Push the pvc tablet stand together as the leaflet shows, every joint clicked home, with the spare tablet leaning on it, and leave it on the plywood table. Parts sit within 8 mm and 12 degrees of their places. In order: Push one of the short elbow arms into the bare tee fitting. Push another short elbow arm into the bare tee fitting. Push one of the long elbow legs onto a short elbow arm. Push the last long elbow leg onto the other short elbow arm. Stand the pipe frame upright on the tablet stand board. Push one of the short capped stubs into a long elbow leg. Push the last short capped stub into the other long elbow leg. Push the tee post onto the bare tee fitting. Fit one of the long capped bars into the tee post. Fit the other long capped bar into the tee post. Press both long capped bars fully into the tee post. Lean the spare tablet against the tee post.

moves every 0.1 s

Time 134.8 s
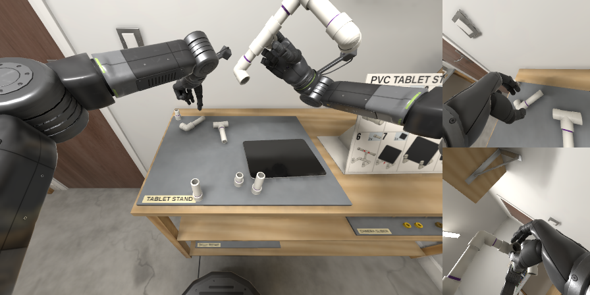C545 R529518347431460440453461579019t515530624i524562625m505565625r489543556l478542551e601535286 L475574377504599510569505428040t515481625i524426625m506425625r490460567l479461560e432529297 E500535

L487539517489487503500
L490529513492490502500
L494519508495493501500
L496508503
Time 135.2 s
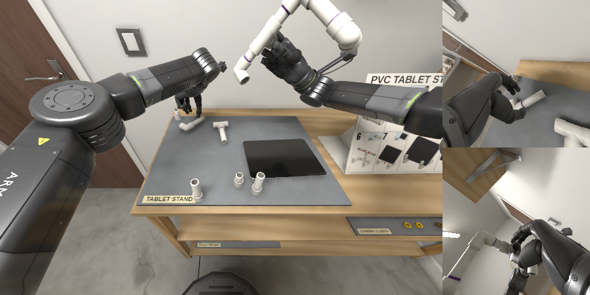C545 R529518346431460439453461579019t515530624i524562625m505565625r489543556l478542551e601535286 L472585381501600500577500436040t515481625i524426625m506425625r490460567l479461560e443538301 E500535

hold
hold
hold
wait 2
L499504498
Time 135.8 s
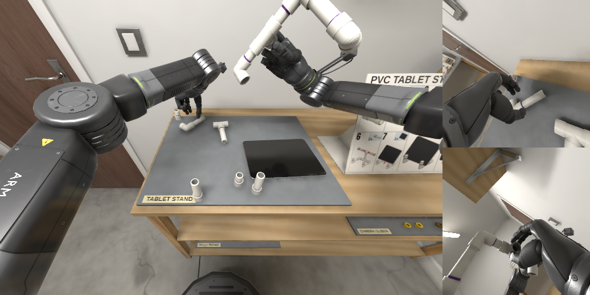C545 R529518347431460439453461579019t515530624i524562625m505565625r489543556l478542551e601535286 L472586382500600500578500437040t515481625i524426625m506425625r490460567l479461560e444539301 E500535

L498510498
L497516499e500506501
L497518499
L499518499
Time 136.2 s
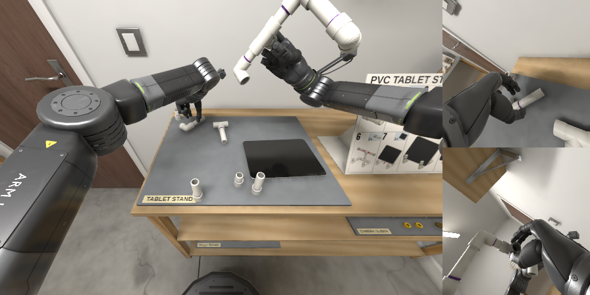C545 R529518347431460439453461579019t515530624i524562625m505565625r489543556l478542551e601535286 L472591382500600500577500437040t515481625i524426625m506425625r490460567l479461560e443541301 E500535

L499516498
L499512499
L499508499
L499504499
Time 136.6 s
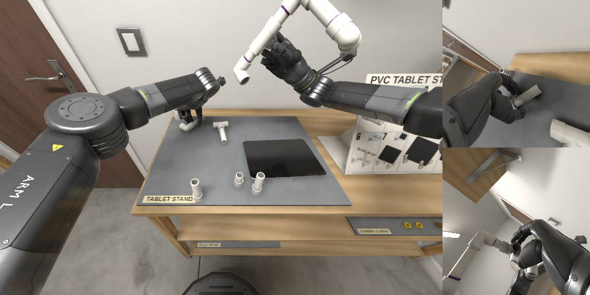C545 R529518347431460439453461579019t515530624i524562625m505565625r489543556l478542551e601535286 L472597382501600500577500437040t515481625i524426625m506425625r490460567l479461560e443544302 E500535

hold
hold
Lt500496500i500502500m500502500
Ri498490497m500487494 Lt500490500i500508500m500508500
Lt500487500i500511500m500512500
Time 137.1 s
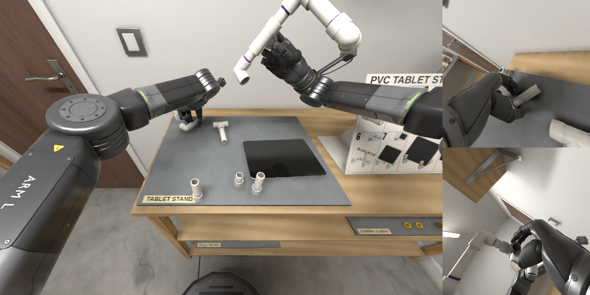C545 R529518347431460439453461579019t515530624i524562625m505565625r489543556l478542551e601535286 L472598382500600500577500437033t515477625i524428625m506428625r490460567l479461560e443544302 E500535

Lt500489500i500511500m500512500
Lt500496500i500504500m500505500
Lt500499499i499500500m500500499
Lt501486495i499504498m500505497r500500498l500500499
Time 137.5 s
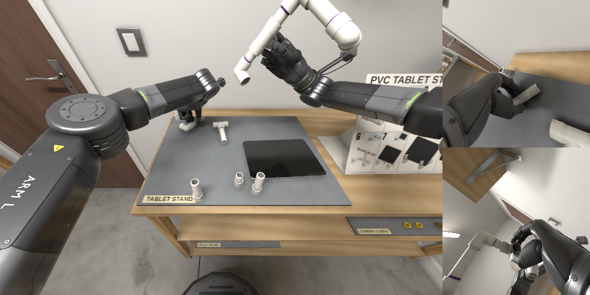C545 R529518347431460439453461579019t515530624i523562625m506565625r489543556l478542551e601535286 L472598382500600500577500437019t515470625i524436625m506436625r490460567l479461560e443544302 E500535

Lt502476491i499510496m499510495r500500497l501500497
Lt503472488i498514495m499513494r500500497
Lt503471487i498515495m499515493r500500497l501499497
Lt503471487i498515495r500500497
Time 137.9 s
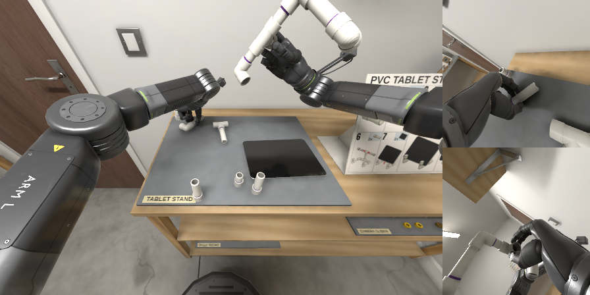C545 R529518347431460439453461579019t515530624i523562625m506565625r489543556l478542551e601535286 L472598382500600500577500437014t515466623i523436625m506437624r490460563l479461556e443544302 E500535

L499495498i498516495m499516494r500500497l500500498
L499491498r500500497l500500498
L499484499
L499479499t503474489i498514495m500514493r500499497l500499498
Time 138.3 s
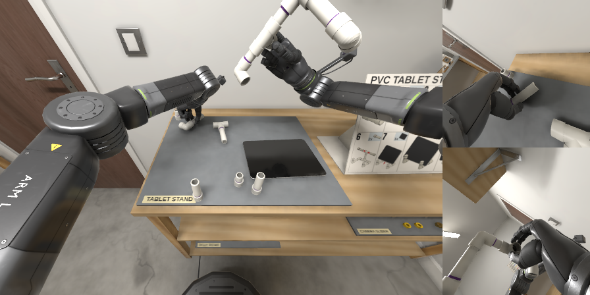C545 R529518347431460439453461579019t515530624i523562625m506565625r489543556l478542551e601535286 L472595382500600500578500437014t515466623i523437625m505437625r490460560l479460554e443543302 E500535

L499476499t503476490i498513495m500512494l500499498
L499477498t502478492i498512496
L499481498t502479492i499511496m500511495r499499498l500499499
L499487499l500499499
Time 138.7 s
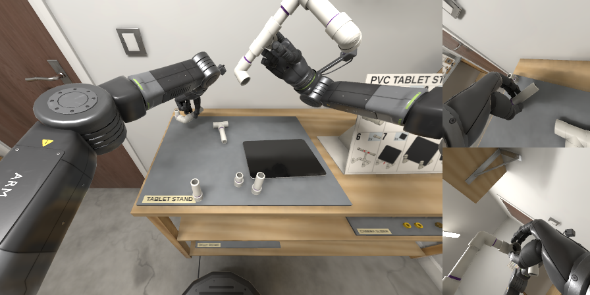C545 R529518347431460439453461579019t515530624i523562625m506565625r489543556l478542551e601535286 L472587382501600500577500437015t515467624i523437625m505438625r490459557l479459552e443539301 E500535

L499494499i499510497m500510496
Lr500498499
L499498498t502478492m500511495
Li498511496
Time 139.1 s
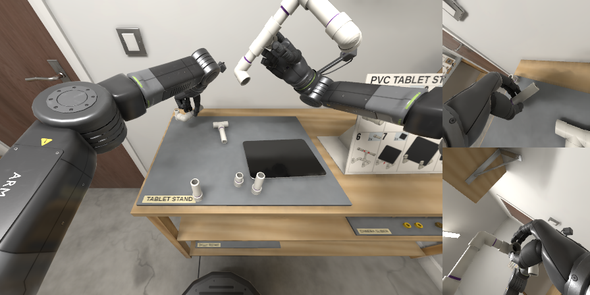C545 R529518347431460439453461579019t515530624i523562625m506565625r489543556l478542551e601535286 L472585382501600500578500437015t515467624i524437625m506437625r490457556l478458551e444538301 E500535

hold
hold
hold
L498499499
hold
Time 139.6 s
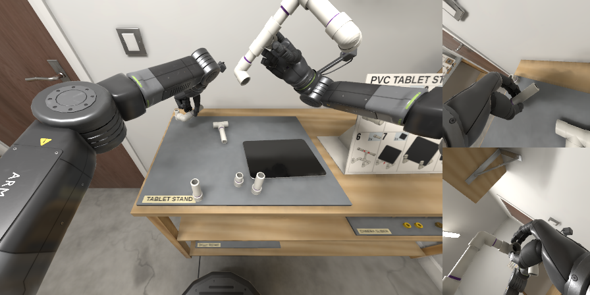C545 R529518347431460439453461579019t515530624i523562625m506565625r489543556l478542551e601535286 L471585382500600500577500437015t515467624i523437625m507438625r490457556l478458551e444538301 E500535

hold
hold
L500499496500502501500
L501499493500505501500
L502499489501511501500e482493498
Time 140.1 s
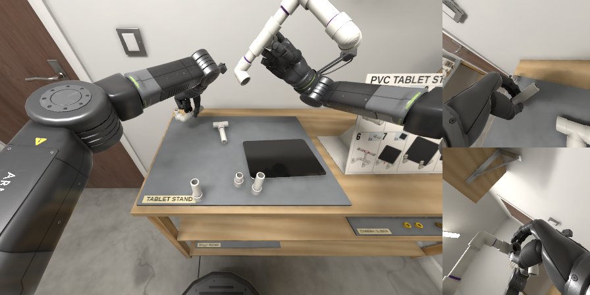C545 R529518347431460439453461579019t515530624i523562625m506565625r489543556l478542551e601535286 L472585381500600500576500435015t515467624i523437625m507438625r490457556l478458551e442538301 E500535

L503499485501515500500
L504499481501518500500
L506499480500520501500
L506499480500521501500
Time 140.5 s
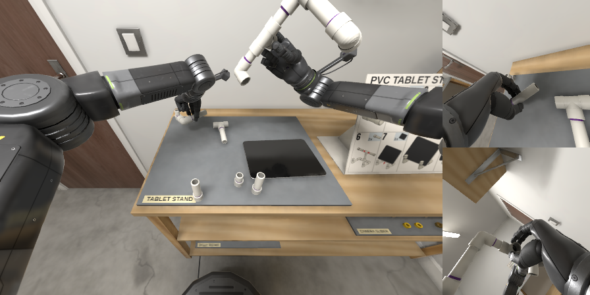C545 R529518347431460439453461579019t515530624i523562625m506565625r489543556l478542551e601535286 L474585374498600502555502417015t515467624i523437625m507438625r490457556l478458551e430535299 E500535

L506500481500520501500
L506500480501520501500
L506499480501520501500e478498493
L506499480501520501500e479497492
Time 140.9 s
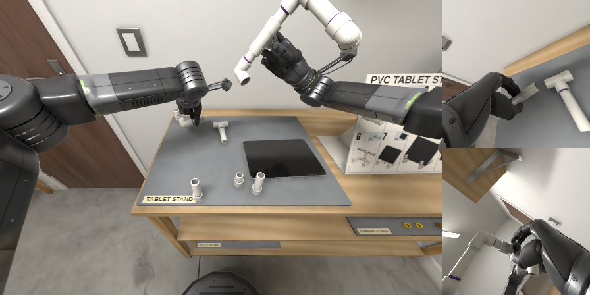C545 R529518347431460439453461579019t515530624i523562625m506565625r489543556l478542551e601535286 L477586366497600503530504405015t515467624i523437625m507438625r490457556l478458551e421534296 E500535

L506499481500520501500e481497492
L506500481500520501500
L506500480500520501500
L506500480500520500500
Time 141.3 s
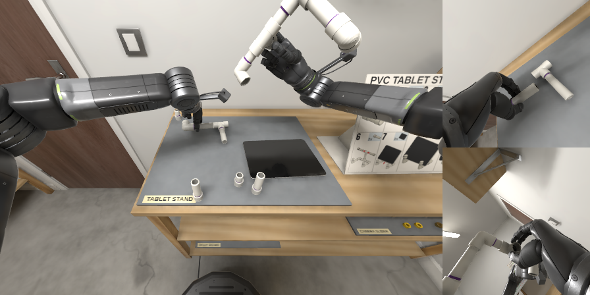C545 R529518347431460439453461579019t515530624i523562625m506565625r489543556l478542551e601535286 L479586359497600505502505400015t515467624i523437625m507438625r490457556l478458551e413534293 E500535

L506499480501521500500
L506499480501521501500
Rt504522493i498489496m501488495 L506499480501520501500
L506500481500520501500
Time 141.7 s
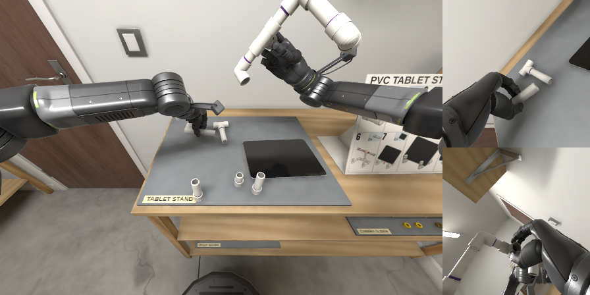C545 R529518347431460439453461579019t515529624i523562625m507565625r489543556l478542551e601535287 L482586352497600507474506404015t515467624i523437624m507438625r490457556l478458551e406535290 E500535

L506500481500520501500e487502493
L506499480501520501500e489500493
L506499480501520501500
L506499480500520501500
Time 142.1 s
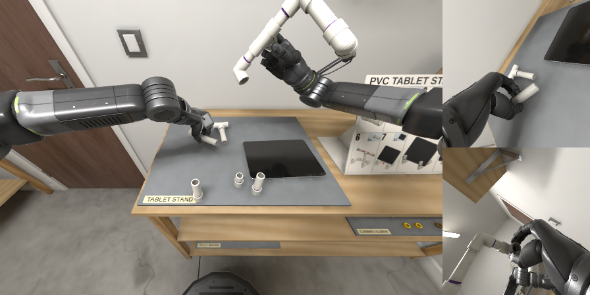C545 R529519347431460439453461579019t514529624i523562625m508564625r489543556l478542551e601535287 L485587345497600509448506415015t515467624i523437624m507438625r490457556l478458551e401536287 E500535

L506500481500520501500t502477491i499510497m499512494
L506500481501520500500
L506500481501520500500
L506499480500521501500
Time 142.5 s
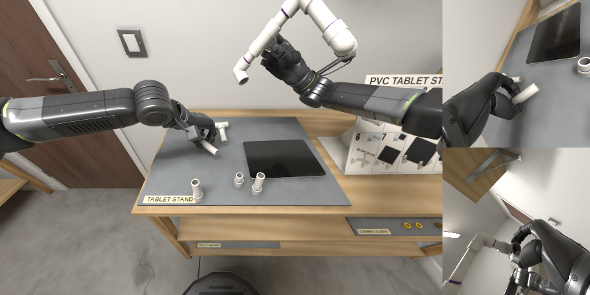C545 R529519347431460439453461579019t514529624i523562625m508564625r489543556l478542551e601536287 L487587337499599510427506432015t515467624i523437625m507438624r490457556l478458551e397539285 E500535

L506499480500520501500
L507499480501520501500
L507500481501520501500e497503499
Rt506523492i498490496m499489495 L505504483501518501500
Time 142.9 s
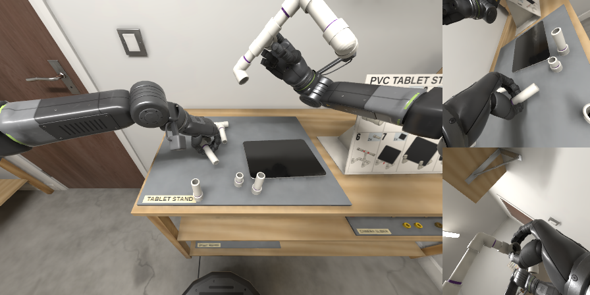C545 R529518347431460439453461579019t514529624i523562625m508564625r489543556l478542551e601535287 L490587330500599511411505455015t515467624i523437625m507438624r490457556l478458551e396540284 E500535

L504508487500514501500
L503512491500509500500
L501516494500505500500
Rt505525491i498489496m499488495 L499515497
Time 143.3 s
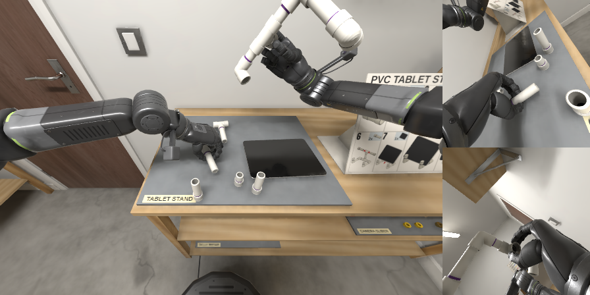C545 R529518347431460439453461579019t515529624i523562625m507564624r489543556l478542551e601535286 L491592327501599512406505465015t515467624i523437625m507438624r490457556l478458551e395543285 E500535

L500510499
L500504499
L500501499
hold
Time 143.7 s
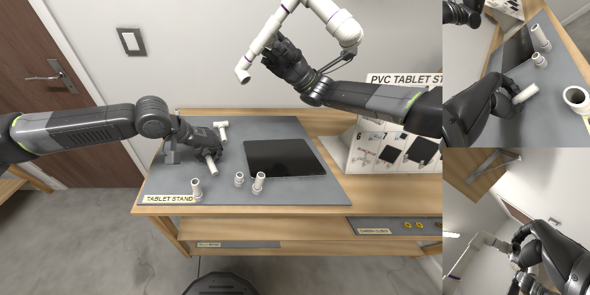C545 R529518347431460439453461579019t516529624i523562625m507564624r489543556l478542551e601535286 L491595327501599512406505465015t515467624i523437625m507438624r490457556l478458551e395544285 E500535

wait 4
L501499499
Rt504526490
hold
hold
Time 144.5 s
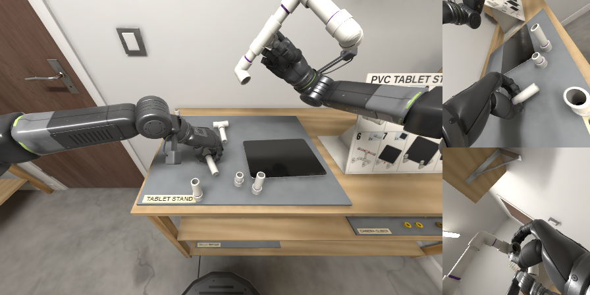C545 R529518347431460439453461579019t515529624i523562625m507564624r489543556l478542551e601535286 L491595327501599512406505465015t515467624i523437625m507438624r490457556l478458551e395544285 E500535

L499500498
L499503498500500499500
L499505498499500498500
L499506498
